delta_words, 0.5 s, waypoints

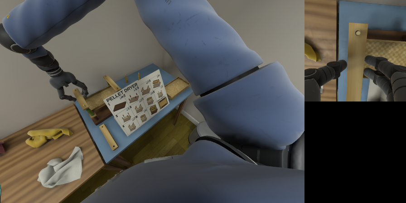R -470 497 417, 2 100 1, 75 -2 67, 38, tips 0 -30 176, 15 30 178, -15 30 178. Base. Camera 1481, 0 80 60, 100 0 0

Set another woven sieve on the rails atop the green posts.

R right 1 up 16 away 1 open 15t500491500i500506500m500506500 B500500500
